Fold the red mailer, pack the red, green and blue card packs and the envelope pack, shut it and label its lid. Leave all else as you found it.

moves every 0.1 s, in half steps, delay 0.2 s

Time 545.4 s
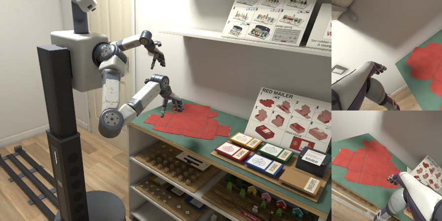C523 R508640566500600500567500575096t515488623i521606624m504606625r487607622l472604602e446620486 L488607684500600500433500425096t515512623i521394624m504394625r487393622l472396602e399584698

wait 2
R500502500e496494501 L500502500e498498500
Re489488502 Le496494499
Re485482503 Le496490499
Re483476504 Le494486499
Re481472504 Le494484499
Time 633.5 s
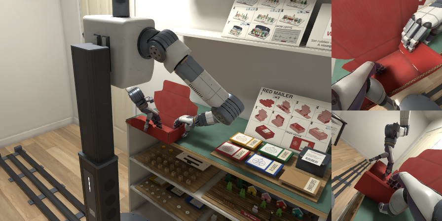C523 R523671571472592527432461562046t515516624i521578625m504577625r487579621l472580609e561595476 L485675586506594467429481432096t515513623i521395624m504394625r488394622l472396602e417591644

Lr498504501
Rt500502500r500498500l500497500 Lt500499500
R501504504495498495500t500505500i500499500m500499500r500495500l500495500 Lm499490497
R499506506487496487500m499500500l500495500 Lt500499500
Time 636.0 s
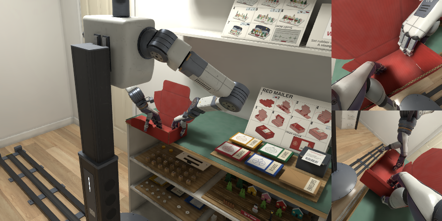C523 R523674571500600500422500562027t515537624i521579626m504578625r487576621l472567609e569588491 L485675586506594467430481432096t515513623i521395624m504394625r488394622l472396602e417591644

Rt503528486i500482496m500491498r501496500
Rt505534481i500478495m500489497r501495499 Lr494494499
Rt504529483i499484496r500495499 Lm501500500
Rt504527485i499485497m500495499r500496499l500498500
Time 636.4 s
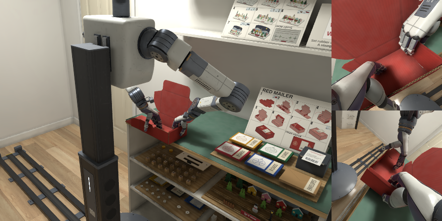C523 R524674570501600500422501562012t516545622i521571624m504572624r488573621l473573609e569588491 L485675586506594467430481432096t515512623i521395624m503394625r487394622l472396602e417591644

Rt504525486i499485496r500497500 Lr496494499
Rm500495499r500497500 Lr496494499
Rt504526485i500485495l500498500
Rm500495498r500497500
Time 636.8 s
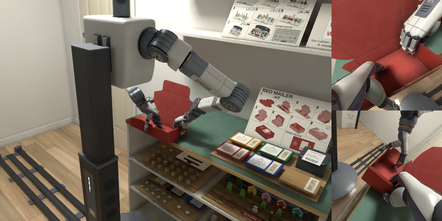C523 R525674570501600500422501563006t515548621i521569624m504569623r488569620l473572609e569587490 L485675586506594468430481431096t515512623i521395624m504394625r487394622l472396602e417591644

Rl500498500 Lr497494498
Rr500497500l500498500 Lr497493498
Ri499485496
R492496508l500500499 L495508503t500487502i500510502m500507500r499504500l500505503e505490507
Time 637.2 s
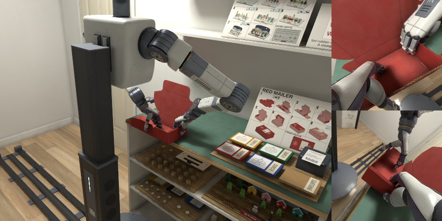C523 R525675570501600500422501563005t515548621i521568624m504568623r488567621l473570609e569587490 L485675586506594468430481431096t515512623i521395624m504394625r487394622l472396602e417592644

R497500505r500499500l500501500 L492472498493500503500t500482502i500517502m500512500r500511500l500509505e499478514
R504504501t504524486i500484495m500494498r500497499 L490432492497500497500t500484501i500516501m500512500l500509504e492472519
Rt504523487i500483495r500496499l500499500 L489408487508498490500t500488500i500511500m500512500r501512500l501510504
Rr500495499 L486414479518496482500t500489500i500511500m500512500r501512500l501508503
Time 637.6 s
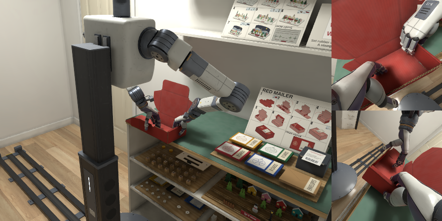C523 R524675571500600500422500562004t515550620i521569625m504568623r488567621l473570609e569588490 L484671586505594466430480431079t515499625i521407626m504402625r487400622l472402606e417590645

Rl500498500 L499438469526496477500t500493500i500505500m500512500r501512500l500511502
L511462459528498477500t500495500i500505500m500506500r500512500l500507501e533546464
R502504500 L525482454528500476500i500503500m500505500r500505500l500504500e552556452
L532492450528500476500t500498500m499500500r500504500l500502500e558560443
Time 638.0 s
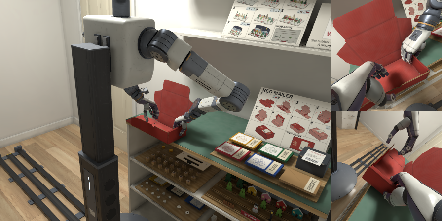C523 R525675570500600500422500562004t515550621i521569625m504568623r488566621l473568609e569587490 L484656582518596480430498428054t515487625i521418626m504417625r488415622l473415610e416591645

L535498446528500476500t500487498i500507499m500504499e546564432
Rt503522488i499482495m500493498l500501500 L537500443528500477500t500496500i500503500m500502500l500502500e524568421
L544506440528500477500t500488498i500506499m500505499e510570410
L553514436525500481500t500507501i500497501m500500501e505568403
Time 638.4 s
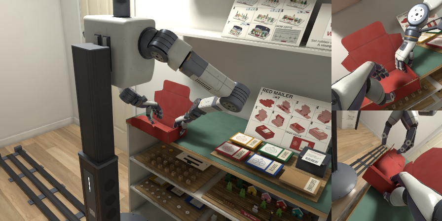C523 R525675570500600500422500562003t516550621i521569625m504568623r488566621l473568609e569587490 L491654572534594499432524431043t515480624i521424625m504420625r488420622l472418610e426603634

Rt503523488i499482494m501492498r501494498l500498500 L565526437515502487500i500496500e511556406
L566532443e507544415
L544522469500500498500e501524449
L516508491500500498500
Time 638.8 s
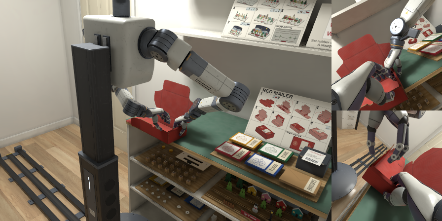C523 R524675570500600500422500562003t515550621i520568625m504568624r488566621l473568609e569587490 L503658560544589512435541436046t515483624i521422626m504421626r488421622l473419609e429616615

hold
hold
L500502500
hold
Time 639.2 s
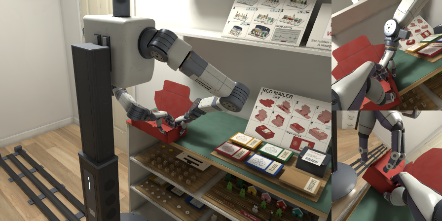C523 R525675570500600500422500562003t516550622i520568625m505567624r488566621l473567609e569587490 L506659557545588513436542436049t515485625i521421625m504421626r488421622l473419609e429619608

Rt502519490i500485495m500493497r500495498l500501500 L502502502
Rt501511495i500489497m500495498r500496498 L502508511500502502500
Rt501508497i500492498m500496498 L504514519500504502500
Rt500505498i500494499m500497499r500497499 L508518520
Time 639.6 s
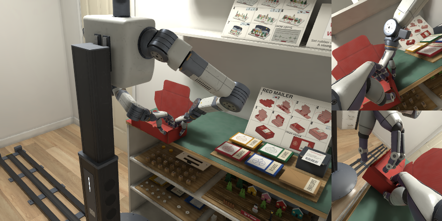C523 R525675570500600500422500562003t515550622i520569625m504567624r488566621l473567609e569587490 L506660557545588512435542436049t515485625i521421625m504421626r488421622l473419609e429619608

R502504500t500504499i500495499m500498499r500499499 L510520519500502500500
Rt500503499i500496499m500499500 L508520510
R502506500t500502499i500497499r500501500 L503522503
L502522500
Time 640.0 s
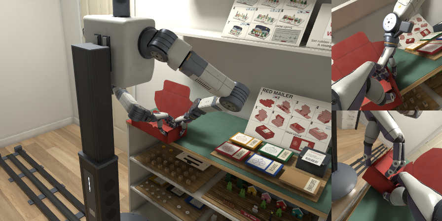C523 R524675570500600500422500562005t515548623i521569625m504567623r488566620l473568609e569587490 L508664561545589511434541437049t515485625i521421625m504421626r488421622l473419609e428618611

R502506500i500498500m499500500r500501501 L500528502t499499500
R502506500t500502499m500501500r500502501 L502534502i500502501
Ri500499500 L503538505i499504501e505502497
Rm500501501 L505536507i499506501
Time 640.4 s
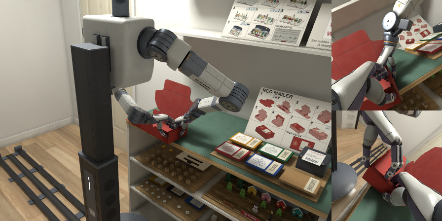C523 R524675570501600500422500562007t515547623i521569625m504568624r488567621l473568609e569588490 L508665560547588512435543438051t515485625i522417625m504421626r488421622l473419609e427618610

R503504503m500501501 Li498508501
Li498510501
Li498512500
Li497514500
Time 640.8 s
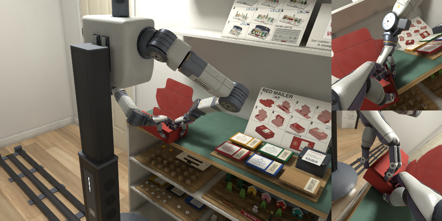C523 R524676570501600500422500562008t515546623i521568625m504569625r488568621l473568609e569588490 L508667560549586512436545438052t515485625i523414625m504421626r488421622l473419609e428619609

Rt501503499 Li497516500
Li497516499
L502528509495500511500i498518499
Li498519499
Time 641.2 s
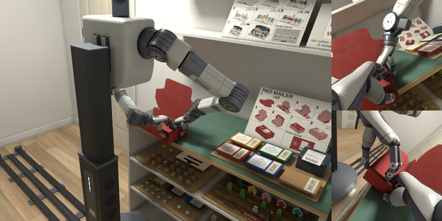C523 R524676570500600500422500562008t515545623i521568625m504569625r488568621l473568609e569588490 L508667560549586513436546438052t515485625i522415626m504421626r488421622l473419609e428619609

L502528509t500503500i498517499m500498500r500497500l500498500
Rt500501500 L497504505t500515500i498504501m500486500r500485500l500489499
Rt500499500i500501500 L489464504495498511500t500517500i497499502m500483500r500483500l500487497
Rt500497500i500502500m500503500r500503500l500503500 L467440511488498506500i498496501e475488531
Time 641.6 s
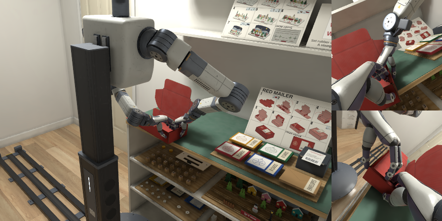C523 R524676570500600500422500562008t515546623i521568625m504569625r488568621l473568609e569588490 L508666560549586512436545438054t515486625i521416626m504420626r488419622l472417610e428619610

Rt500495500i500504500m500505500r500505500l500505500 L435442526482496496500i501490499l500495498e448480550
R496476501500504500500t500480501i500512500m500512500r500512500l500512500 L409464541479494491500i502490498r500499500e419472560
R488438508500508500500t500467502i500522501m500522501r500519501l500521499 L399478549476492488500e403464560
R482416516500512500500t500470501i500517500m500516500r500515500l500515500 L400486552476492488500e399456559
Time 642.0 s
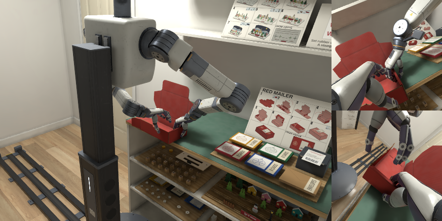C523 R525676570500600500422500562013t515543623i521571625m504572625r488571621l473570609e569588490 L501658563547588507436540434079t514502625i519412627m504404626r488404622l473408608e422617615

R474416523500512500500t500481500i500506500m500506500r500506500 L404488552476492488500i501498500e398446555
R462442534500510500500i500496500m500496500l500499500 L409492558477494491500e401434556
R446474551 L413498567479498495500e405416559
R444518551l499500500 L423506579479502503500e412400562
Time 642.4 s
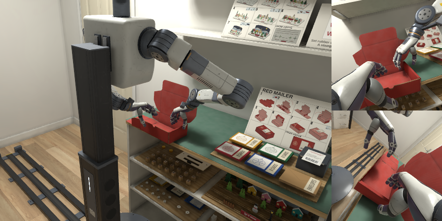C523 R521660574500600500427500568064t515510625i521589625m504589625r488587622l473589609e571584489 L479653574555583494443532424083t514502625i521404625m504404626r488403622l472403606e402608627

R458556540t500499500 L437514588479508510500e409390549
R477584521 L448520595482512515500e410386537
R492594507 L454524596483514519500
R500580498 L458524597485514521500
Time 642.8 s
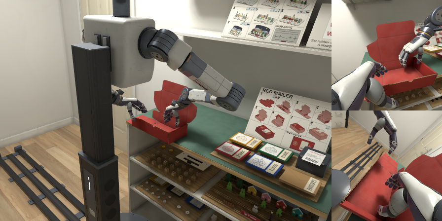C523 R511665583500600500428500569062t515509624i521586626m504586625r488587622l472589609e568590498 L464655590552583481441519422083t514502625i521404626m504404626r488403622l472403606e383589639

R501554496 L459524600485516521500
R500532500e492508507 L469518573489512514500
R500526500e496504507 L483508537492506507500
R502528498
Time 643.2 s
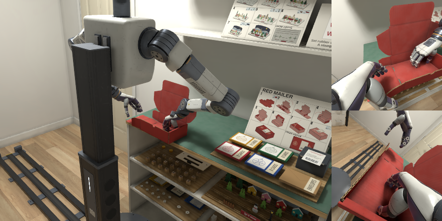C523 R510679583500600500428499569062t515508624i521584626m504584625r488586622l472588609e563597501 L455660609538587467431502427083t514502625i521404626m504404626r488403622l472403606e369568643

Ri500503500m500502500
R505528495t500503500i500504500m500503500
Rt500504501i500505500
Ri500506500m500503501
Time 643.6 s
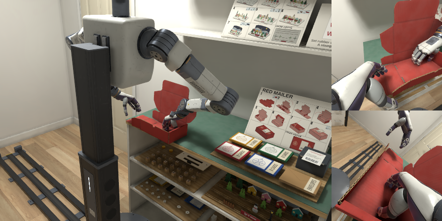C523 R510679584500600501428499569063t515505624i521582625m504584625r488586622l472588609e563597503 L453660611536586465430500428083t514502625i521404626m504404626r488403622l472403606e367564642

Rt500505501
Ri499507500
Rt499505500m500503501 L505502503
Rt499506500i499507500 L505504505
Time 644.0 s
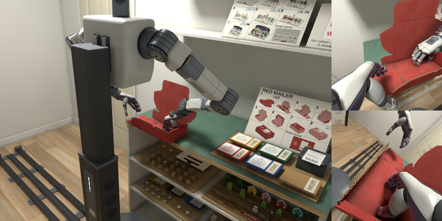C523 R510679584500600501428500569063t515506625i522583625m504585625r488586622l472588609e563597503 L453661611536586465430500428083t514502625i521404626m504404626r488403622l472403606e367564642

Ri499507500m499503501
Rt499506500i499507500 L503502505
Rt499506500i499507500
hold
Rt499507500 L505504503
Ri500507500 L516516502
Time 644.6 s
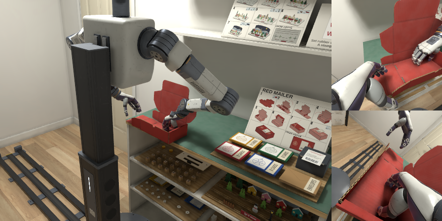C523 R510679583500600501428500569064t515507624i521585625m504586625r488586622l472588609e563597503 L453661611536586465430500428083t514502625i521404626m504404626r488403622l472403606e368565643

Rm500502502 L527530498
Rt499507500 L534536495500498500500e544538512
L537534500
Ri500502500 L544528514
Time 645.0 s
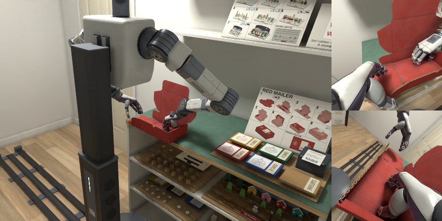C523 R510679583500600501428499569065t515507624i521587625m504586625r488586622l472588609e563597502 L457665610536586465430500428083t514502625i521404626m504404626r488403622l472403606e371568643

Rt499508500i500498500m500500501 L552520526
R503528495t500512500i500494500m500498500 L556514535
Rt500517499i500491500m500497500 L558512535
L562512524t501499500e552514516
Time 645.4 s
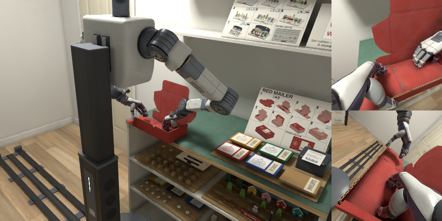C523 R510679584500600501428499569067t516506624i521591625m504585625r488586622l472588609e563597502 L466670612536586465431500428084t514503624i521404626m504404626r488403622l472403606e379574646

Rt500517500 L566514509t501497500
Rt500515500 L564518490
Rt500512500i500493501m500499501 L557520474
Rt500510500i500495501 L546518457t501497501e554534496
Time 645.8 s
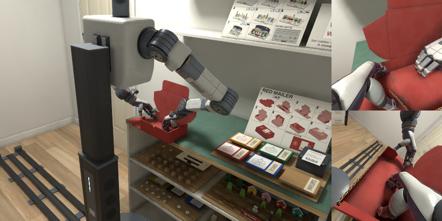C523 R510679584500600501428500569066t515506624i521590625m505584624r488586622l472588609e563597503 L478672616536586465431500428085t514504624i521404626m504404626r488403622l472403606e389577648

Rt500509501 L532514448
Rt500508500i500496500 L515510440t502499500m501497499
Rt500509500 L498506444t502500500m501497499
Rt500512500i500495500 L491502465
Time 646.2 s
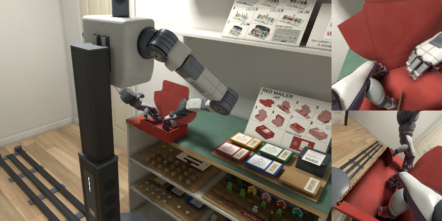C523 R510679584500600501428499569066t516506624i521589625m504584625r488586622l472588609e563597503 L485675607537586466431500428081t514500625i521404626m504405626r488403622l472403606e399584648

L494502488t502502500m500501500
Rt500511500 L500502500t501503500
Rt500510500
Ri500496500 Lt500503499
